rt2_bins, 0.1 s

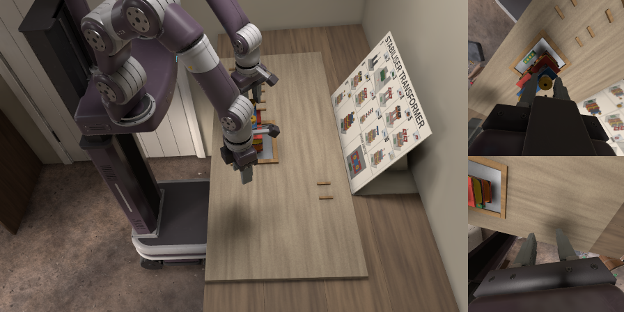R 357 -351 170, -1 0 -100, 45 -89 -1, 40. L 385 -88 172, 0 0 -100, 81 59 0, 34. Base. Camera 411 -958 1007, -7 62 -78, 100 1 -9

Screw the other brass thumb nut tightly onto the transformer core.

0 128 128 128 128 128 128 147 128 128 128 128 128 129 254 128 128 128
